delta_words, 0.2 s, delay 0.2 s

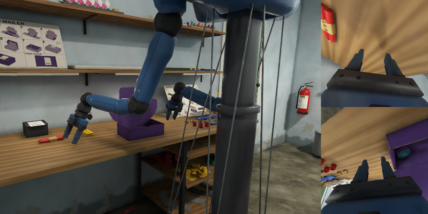R 74 316 1407, -19 88 43, -92 0 -39, 38. L -459 374 1112, -38 91 -18, 83 25 -50, 60. Base. Camera 424, 0 17 98, 100 -2 0

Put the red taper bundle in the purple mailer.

R left 1 tipaway 0 L left 1 tipaway 0 B491588408
